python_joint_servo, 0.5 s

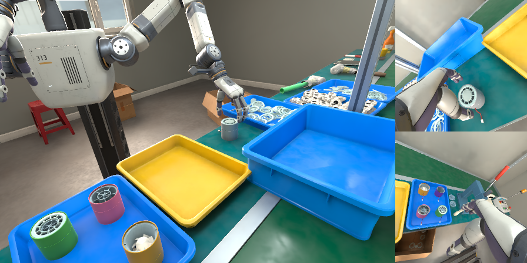R joints 108 7 -77 93 -109 101 -98, 515 78 310, 0 0 -100, 100 0 0, 96, tips 15 -12 123, 21 106 124, 4 106 125, -13 107 122, -28 104 102. L joints 23 132 -67 125 45 -19 88, 304 583 89, 0 0 -100, -81 -59 0, 82, tips 15 2 124, 24 -94 125, 7 -95 125, -10 -40 66, -21 -39 60. Torso joints 569. Base. Camera 983 382 398, -88 10 -46, 15 99 -8
right.servo_j([1.877, 0.123, -1.349, 1.626, -1.903, 1.757, -1.708])
right.gripper.move(0.096)
right.move_thumb(0.015, -0.012, 0.123)
right.move_index(0.021, 0.106, 0.124)
right.move_middle(0.004, 0.106, 0.125)
right.move_ring(-0.013, 0.107, 0.122)
right.move_little(-0.028, 0.104, 0.102)
left.servo_j([0.398, 2.296, -1.165, 2.180, 0.791, -0.339, 1.532])
left.gripper.move(0.082)
left.move_thumb(0.015, 0.002, 0.124)
left.move_index(0.024, -0.094, 0.125)
left.move_middle(0.007, -0.095, 0.125)
left.move_ring(-0.010, -0.040, 0.066)
left.move_little(-0.021, -0.039, 0.060)
torso.move(0.569)
base.move(0.000, 0.000, 0.000)

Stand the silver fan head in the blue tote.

left.servo_j([0.489, 2.192, -1.250, 2.165, 0.676, -0.413, 1.568])
left.gripper.move(0.076)
left.move_thumb(0.014, -0.001, 0.124)
left.move_index(0.024, -0.092, 0.126)
left.move_middle(0.006, -0.093, 0.125)
left.move_ring(-0.011, -0.040, 0.066)
left.move_little(-0.020, -0.039, 0.060)
